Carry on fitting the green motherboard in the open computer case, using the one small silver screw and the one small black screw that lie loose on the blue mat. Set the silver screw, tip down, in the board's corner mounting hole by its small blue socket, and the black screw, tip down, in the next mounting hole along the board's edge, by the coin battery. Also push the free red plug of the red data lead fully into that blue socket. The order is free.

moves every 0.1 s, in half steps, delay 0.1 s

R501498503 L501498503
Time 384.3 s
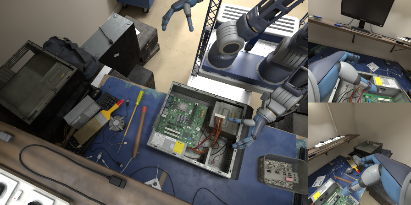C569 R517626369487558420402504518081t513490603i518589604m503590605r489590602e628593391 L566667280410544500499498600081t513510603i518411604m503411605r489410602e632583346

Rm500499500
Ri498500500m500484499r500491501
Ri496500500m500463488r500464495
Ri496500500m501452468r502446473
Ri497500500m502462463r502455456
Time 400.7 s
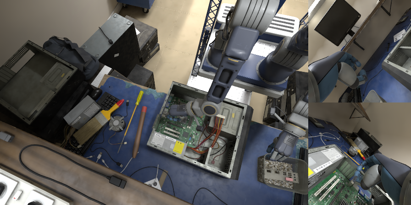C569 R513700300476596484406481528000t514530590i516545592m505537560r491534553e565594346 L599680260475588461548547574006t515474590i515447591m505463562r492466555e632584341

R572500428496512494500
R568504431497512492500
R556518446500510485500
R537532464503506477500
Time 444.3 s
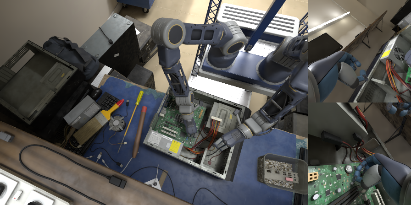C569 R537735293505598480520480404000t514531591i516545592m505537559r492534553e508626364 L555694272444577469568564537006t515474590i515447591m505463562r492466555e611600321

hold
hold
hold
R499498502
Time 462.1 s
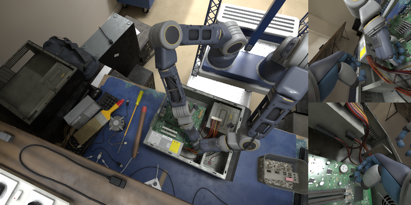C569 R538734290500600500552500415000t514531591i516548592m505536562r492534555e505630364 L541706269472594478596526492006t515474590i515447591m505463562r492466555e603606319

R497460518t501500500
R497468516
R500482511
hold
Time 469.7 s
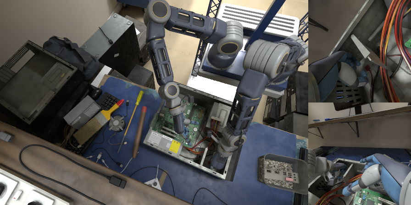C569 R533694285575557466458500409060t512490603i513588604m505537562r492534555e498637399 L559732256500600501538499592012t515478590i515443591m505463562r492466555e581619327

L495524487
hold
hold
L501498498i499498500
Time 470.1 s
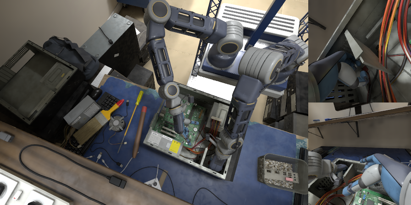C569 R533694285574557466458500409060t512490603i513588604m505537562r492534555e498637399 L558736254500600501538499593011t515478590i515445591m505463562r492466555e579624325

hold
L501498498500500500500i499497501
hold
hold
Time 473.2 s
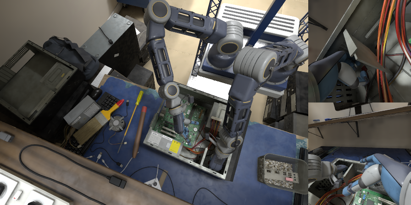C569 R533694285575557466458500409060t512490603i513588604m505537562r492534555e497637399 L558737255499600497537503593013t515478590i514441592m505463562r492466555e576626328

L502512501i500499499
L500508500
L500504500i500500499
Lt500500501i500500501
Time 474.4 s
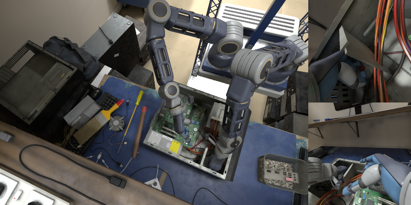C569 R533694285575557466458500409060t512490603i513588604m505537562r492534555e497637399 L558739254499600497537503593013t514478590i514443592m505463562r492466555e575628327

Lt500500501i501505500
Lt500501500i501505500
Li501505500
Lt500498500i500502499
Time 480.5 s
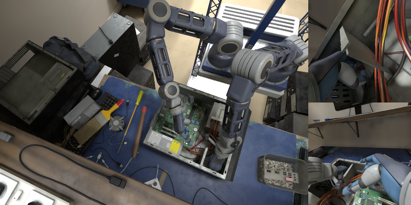C569 R533694285575557466458500409060t512490603i513588604m505537562r492534555e498637399 L558739254499600497537503593007t515475590i515449592m505462553r491464547e575628327

L503494503
L503492503
hold
Lt500495498
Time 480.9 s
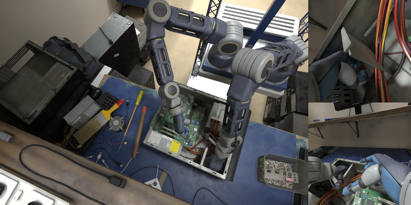C569 R533694285575557466458500409060t512490603i513588604m505537562r492534555e498637399 L558738255499600497537503593006t515475590i515450592m505462553r491464547e575627327

hold
hold
hold
hold
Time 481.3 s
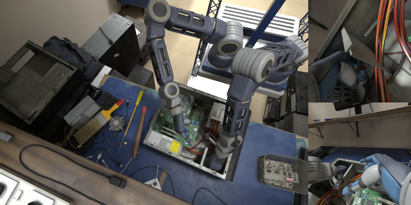C569 R533694285575557466458500409060t512490603i513588604m505537562r492534555e498637399 L558738255499600497537503593006t515475590i515449592m505462553r491464547e575627328

hold
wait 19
Rt500515501i500489501 L503486503503498499500
Rt500516501i500488501 L505474509505496498500
Rt500514501i500488501 L507464514504496500500
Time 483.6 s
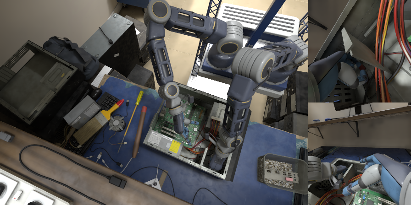C569 R533694285575557466458500409051t512496604i513583605m505537562r492534555e498637399 L558736255500600498536502593006t515475590i515449592m505462553r491464547e577624327

Rt500511500i500489500 L508460517
Rt500512500i500488500 L508452517
Rt500512500i500489500 L507442514
Rt500510500i500489500 L507424509
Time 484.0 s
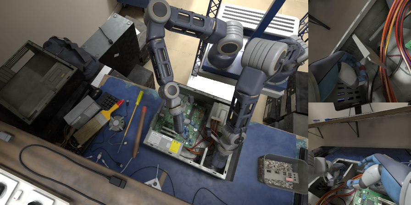C569 R533694285575557466458500409031t512510605i513570606m505537562r492534555e497637399 L560729258500600500535500594006t515475590i515450592m505462553r491464547e581617330

Rt500500499i500498500r500500499 L505408509501500498500
Rt500501500i500496500r500499500 L506404516
Rr500499500 L508406527502500501500
Rt500503500i500495499m500500499r500500499 L510418548506496502500
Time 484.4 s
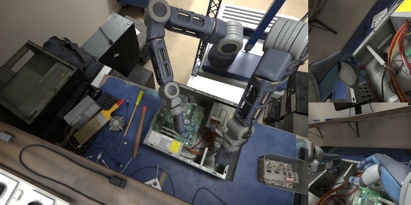C569 R533694285575557466458500409021t512516604i513562606m505537562r492534555e497637399 L561710260501600500535500594006t515475590i515450592m505462553r491464547e593603334

Rt500501500i500498500m500500501r500501500 L513436562509492504500
Rt500503499i500496499m500500499r500501499 L510468554516488509500
Rt500501500i500501500m500500501r500500501 L507496534523482512500
Rt500503500i500498500m500500499r500500499 L506512522528480512500
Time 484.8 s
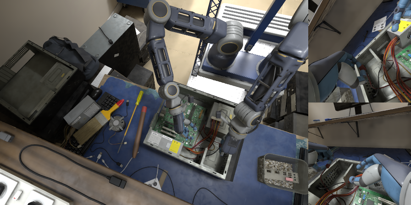C569 R533694285575557466458500409017t513518604i513559605m505536562r492534555e497637399 L563697272496600507530494595006t515475590i515450591m505462553r491464547e606592341

Rt500502500i500499500m500500499 L504518517527480514500
Rm500500498r500500498 L504520517527478514500
Rt500499500i500501500m500500501r500500501 L506520518527478514500
Rt500499500 L504518517527480514500
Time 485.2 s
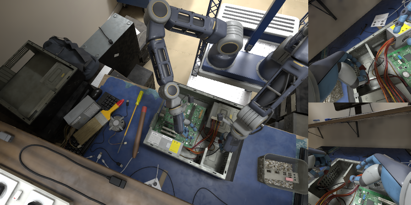C569 R533694285575557466458500409013t513521604i513557605m505536561r492534554e498637399 L563701276484595525516477596006t515475590i515450591m505462553r491464547e613592333

L504518515527480514500
L503516514525480513500
L503514514525480513500
L499510513527480514500
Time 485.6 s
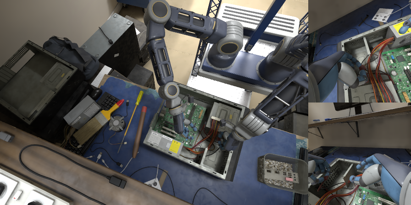C569 R533694285575557466458500409015t513520604i513559605m505536562r492534555e498637399 L563705280470587540504459591006t515475590i515450591m505462553r491464547e619594324

L498506510527480514500
L496504509527478514500
L494502508527478514500
L495500507525480513500e532518466
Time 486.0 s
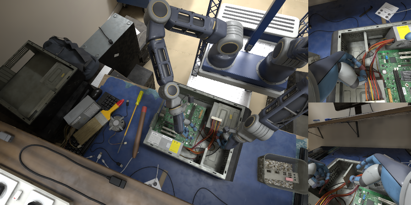C569 R533694285575557466458500409015t513520604i513559605m505536562r492534555e498637399 L562706282455573550495442581006t515475590i515450591m505462553r491464547e625597317

L495500507525480513500
L492498508527480514500
L492498508527480514500
L493500506527480514500
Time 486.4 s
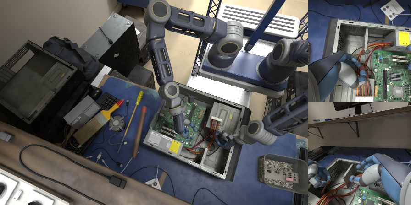C569 R533694285575557466458500409015t513520604i513559605m505536562r492534555e498637399 L559706284440558555490426567006t515475590i515450591m505462553r491464547e632601310

L495498502525480513500
L494494499526480511500
L493492497527478514500
L494492493527478514500
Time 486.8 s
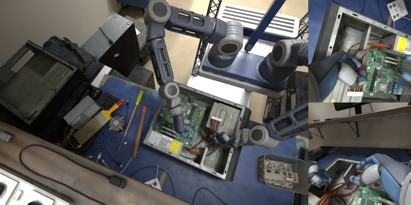C569 R533694285575557466458500409015t513520604i513559605m505536562r492534555e498637399 L557705284427540555489413549006t515475590i515450591m505462553r491464547e637606304

L495490491527480514500
L492488488525480513500
R504498502 L492488488525480513500
R515496496 L494486489525480513500
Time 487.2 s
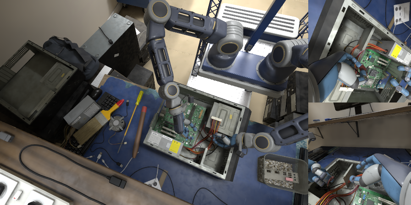C569 R533694285574557466458500409015t513520604i513559605m505536562r492534555e498637399 L555703282415522548492405529006t515475590i515450591m505462553r491464547e643611299

R529492488 L494486489527480514500
R540488482 L492488488527480514500
R547488481 L492488488525480513500
R542490483 L495490491519484510500
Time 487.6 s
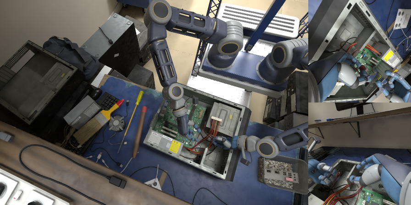C569 R539692281575557466458500409015t513520604i513559605m505536562r492534555e499634393 L553699278407503535499400505006t515475590i515450591m505462553r491464547e650617294

R529492488 L497492497513488505500
R515494496 L498494499507494503500
hold
hold
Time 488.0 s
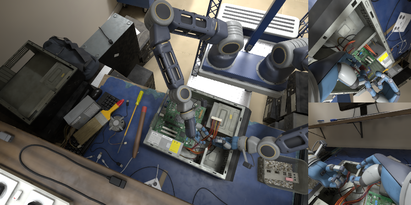C569 R544691279574557466458500409015t513520604i513559605m505536562r492534555e499632390 L552698277404496529503400497006t515475590i515450591m505462553r491464547e652619293

hold
hold
R508504497506502502500t500501500i500499500
R517508492512502503500t500503500i500498500m500500499r500500499 L502498501
R520508489512502503500t500501500i499500500m500501500r500500501
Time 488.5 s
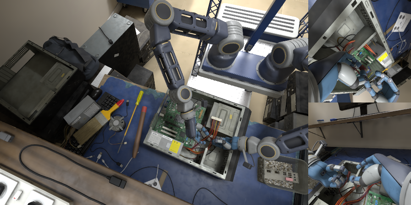C569 R546692278574559467457503410014t513520604i513558605m505536562r492534555e502628386 L552698277404496529504400497006t515475590i515450591m505462553r491464547e652619293

R519508491510504502500t500502500i500498500m500500499r500500499
R516508494508502501500t500502500i500497500m500500501r500500501
R515508496i500498500m500499500r500500499
R512510497i500498500m500500501r500500501
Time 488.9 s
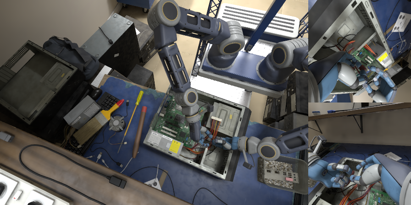C569 R549694276573562470456508411012t513522604i513557605m505536561r492534555e505623381 L552698277404496529504400497006t515475590i515449592m505462553r491464547e652619293

R512508497t500502500i500498500m500500499r500500499
R509504499t500499500i499500500m500501501r500500501
Rt500502500i500498500m500500499r500500499
Rt500499500i499500500m500500501r500500501
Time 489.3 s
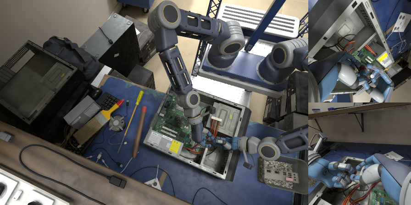C569 R551696276573562470456509411009t513524604i513555605m505536562r492534555e505624379 L552698276404496529504400497006t515474590i515449592m505462553r491464547e652619293

R502498501t500501500i501497500m500500499r500500499
Rt499500500i500501500m500500501r500500501
Ri500501500
Ri500501500
hold
Rt500499501
R494496504499500502500
R485492509497500503500 L501498503498500499500
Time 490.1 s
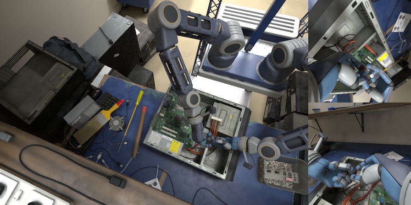C569 R551696276573562470456509411009t512524604i513555605m505536562r492534556e505624379 L552698276404496529504400497006t515474590i515449592m505462553r491464547e652619293

R487490510491502505500 L501496503492500503500
R492492508484500506500t500501500 L499492502484500506500
R497492507476500509500 L500490500476500511500
R496490509470500513500 L500488500470500513500
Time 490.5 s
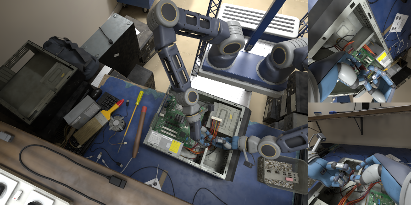C569 R548695277570562466456501410010t512523605i513555605m505536562r492534556e503627383 L552697277404495529506400503006t515474590i515449592m505462553r491464547e654620293

R496490509470500515500 L502488501470500515500
R496490509468500515500 L502488501470500515500
R499490506469500513500 L502490501470498515500
R502490505470500513500 L500490500470498513500
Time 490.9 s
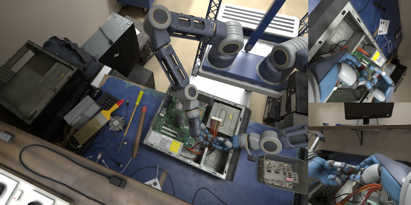C569 R547693278564560452457476413009t512524605i513555605m505536562r492534556e496639391 L552695276405492531517405525006t515474590i515449592m505462553r491464547e665629290

R502490505476500511500 L501490498476500509500
R500492504484500506500 L500494500483500508500
R501496503492500503500 L502496501491500505500
hold
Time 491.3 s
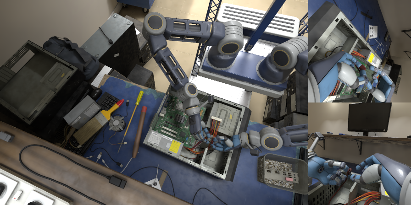C569 R547691278559556442459458419009t512524605i513555605m505536562r492534556e493650395 L552694276406490532524412542006t515474590i515449592m505462553r491464547e674641287

L501498503
hold
hold
R506502496501500503500
